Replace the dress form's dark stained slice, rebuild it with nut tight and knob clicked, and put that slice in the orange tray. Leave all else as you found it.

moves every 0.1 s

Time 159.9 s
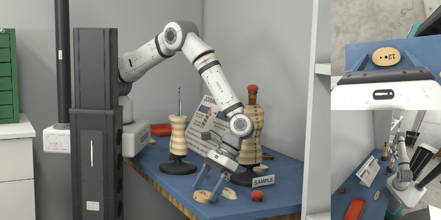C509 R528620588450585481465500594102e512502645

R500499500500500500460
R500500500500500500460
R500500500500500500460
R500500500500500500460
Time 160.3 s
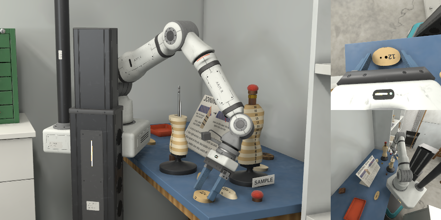C509 R528619588450585481465500594083e512502645

R500500500500500500490
R500500500500500500490
R500500500500500500490
R500500500500500500490
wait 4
R497484501
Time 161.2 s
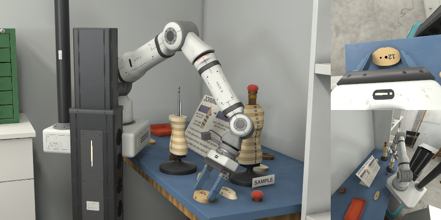C509 R528619588450585481465500594082e512502645

R494468502
R489453505
R485448508
R485444512
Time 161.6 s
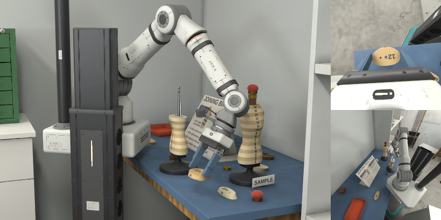C509 R523600590451585481464501593082e506489651

R486444517
R489446522
R491448526
R492450531
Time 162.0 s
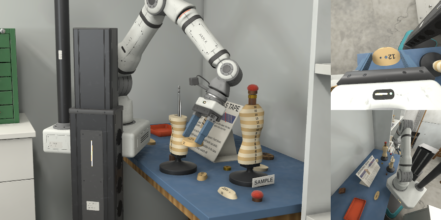C509 R519578599451585481464501593082e497473662

R493452535
R494455538
R493458541
R493461544
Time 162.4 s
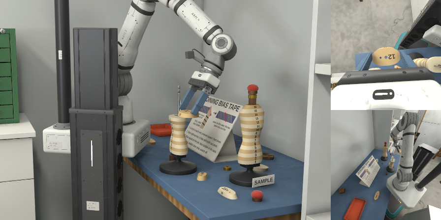C509 R517561613451585481464501593082e487460677

R493463547
R493467549
R493471551
R492475553
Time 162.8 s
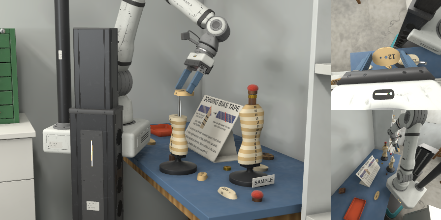C509 R514547633451585480464501593082e476452692

R492479554
R491485555
R492492552
R494503538
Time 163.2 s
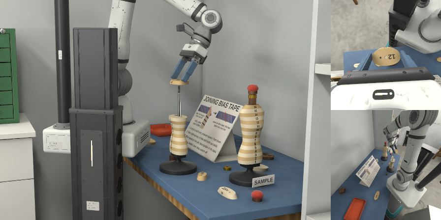C509 R511541655451585480464501593082e465449703

R497512521
R500513508
R500509503
R500508502
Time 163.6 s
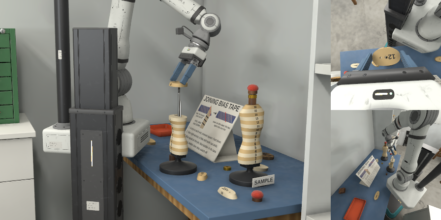C509 R510543660450584480465501593082e464448704

hold
hold
hold
R500505500
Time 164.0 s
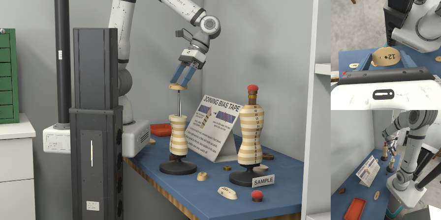C509 R510545661450585481465500594081e465449704

R501511500
R501514500
R500513500
R500510500
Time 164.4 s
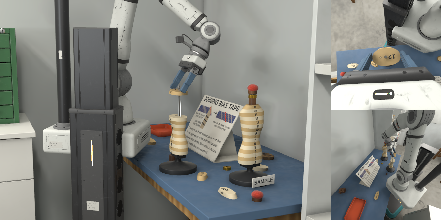C509 R510551661450585481465500594081e468449702

R500507500
hold
R500501500
hold
hold
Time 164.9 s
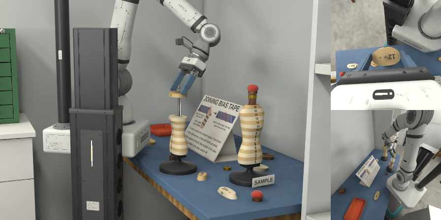C509 R510552661450585481465500594081e469449702

R500508500
R500517500
R500523500
R500523500
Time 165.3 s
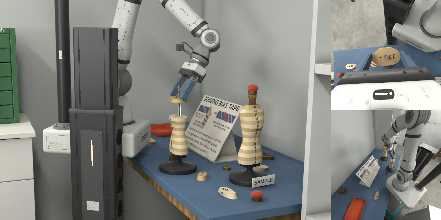C509 R510558661450585481465500594081e472450701

R500523500
R501522500
R501521500
R500519500
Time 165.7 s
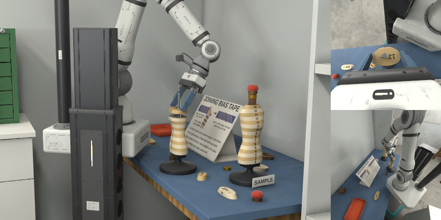C509 R510566661450584481465500594081e478452698

R500514500
R500508500
R500505500
hold
hold
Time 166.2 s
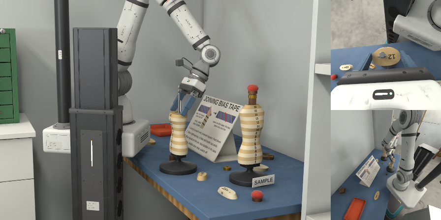C509 R510570661450584480465501594081e481453697

R500502500501500500517
R500501500501500500521
R500500500
hold
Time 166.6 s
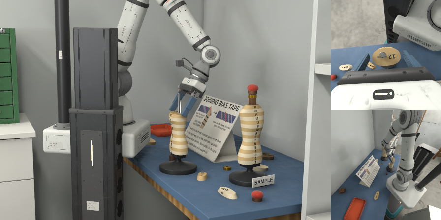C509 R510571661450584481465500594101e481453697

hold
R502498500
R509490502500499500500
R519481506500498500500
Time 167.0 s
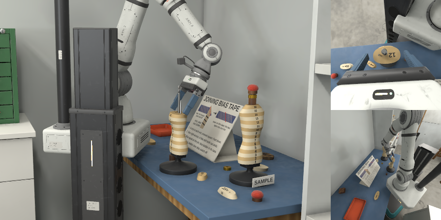C509 R512568661450585481464500593102e480453697

R534479509500497499500
R546483511501496500500
R553490510501495500500
R554494508500495500500
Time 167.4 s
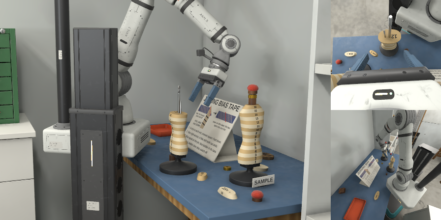C509 R532562665452585478458500591102e487455699

R554499505500495500500
R555503503500495500507
R555510501500494500500
R552515499500494499500
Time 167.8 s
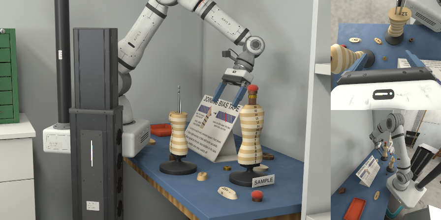C509 R554564666453585474451500587109e503463698

R549524497500494499500
R545531495500494500500
R539539495500494500500
R533544496500495499500
